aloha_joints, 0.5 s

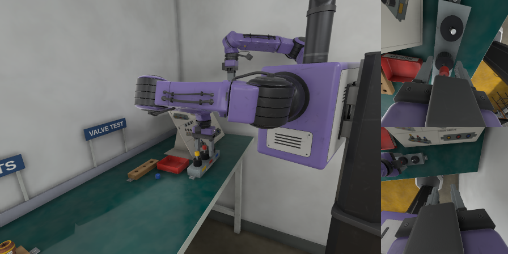R joints 137 43 67 100 -17 -117 68, 460 -181 348, 0 0 -100, 39 -92 0, 31. L joints 97 31 71 109 -64 -87 29, 433 66 66, 0 0 -100, -96 -29 0, 56. Torso joints 713. Base. Camera -122 651 419, 71 -65 -27, -68 -73 -5
[1.686, 0.544, 1.242, 1.903, -1.116, -1.525, 0.514, 0.60, 2.394, 0.757, 1.163, 1.754, -0.293, -2.041, 1.187, 0.33, 0.713, 0.000, 0.000, 0.000]

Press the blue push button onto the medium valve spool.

[1.855, 0.677, 1.273, 1.950, -0.910, -1.650, 0.616, 0.33, 2.394, 0.756, 1.163, 1.754, -0.293, -2.040, 1.188, 0.33, 0.713, 0.000, 0.000, 0.000]
